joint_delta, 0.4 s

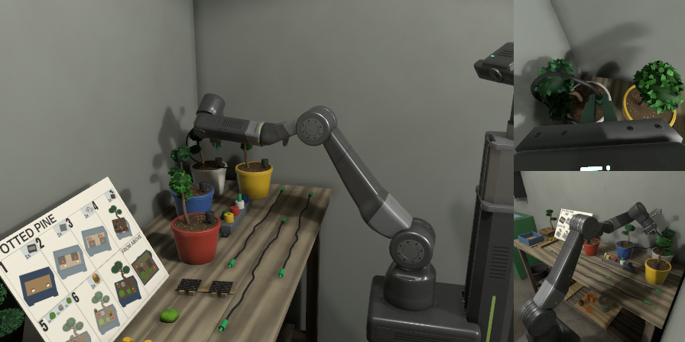R joints 7 49 37 -42 78 72, 740 -281 198, 18 -68 -71, -97 -25 0, 11. Torso joints 258. Base. Camera 131 1424 692, 25 -92 -32, -97 -26 -1

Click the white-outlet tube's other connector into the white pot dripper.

R501500505500495503489 B500500500
